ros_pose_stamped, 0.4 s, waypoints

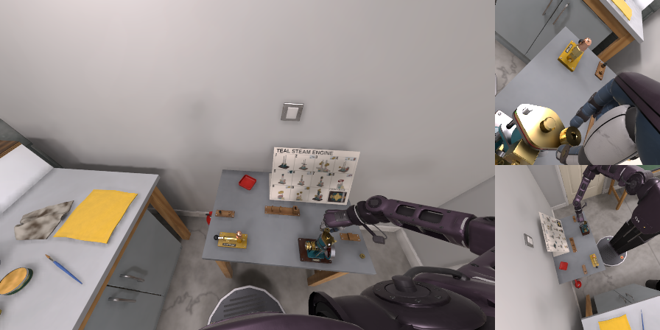R 304 -354 194, 1 0 -100, 30 95 0, 11, tips 12 23 104, 13 56 106, 6 37 54, -8 34 49, -18 34 44. Base. Camera 127 -18 828, 65 -11 -75, -17 -99 0
pose: {position: {x: 0.3042, y: -0.3544, z: 0.1939}, orientation: {x: 0.151, y: 0.989, z: 0.000, w: 0.004}}
gripper: {position: 0.0108}
thumb: {thumb_x: 0.0123, thumb_y: 0.0228, thumb_z: 0.1044}
index: {index_x: 0.0128, index_y: 0.0557, index_z: 0.1055}
middle: {middle_x: 0.0058, middle_y: 0.0367, middle_z: 0.0538}
ring: {ring_x: -0.0082, ring_y: 0.0339, ring_z: 0.0488}
little: {little_x: -0.0183, little_y: 0.0335, little_z: 0.0441}
base: {forward: 0.0000, left: 0.0000, turn_left: 0.000}

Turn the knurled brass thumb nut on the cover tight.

pose: {position: {x: 0.3052, y: -0.3550, z: 0.1947}, orientation: {x: -0.309, y: 0.951, z: -0.003, w: 0.001}}
gripper: {position: 0.0043}
thumb: {thumb_x: 0.0132, thumb_y: 0.0288, thumb_z: 0.1033}
index: {index_x: 0.0137, index_y: 0.0488, index_z: 0.1045}
middle: {middle_x: 0.0048, middle_y: 0.0367, middle_z: 0.0622}
ring: {ring_x: -0.0082, ring_y: 0.0339, ring_z: 0.0553}
little: {little_x: -0.0179, little_y: 0.0325, little_z: 0.0505}
base: {forward: -0.0001, left: 0.0000, turn_left: 0.000}
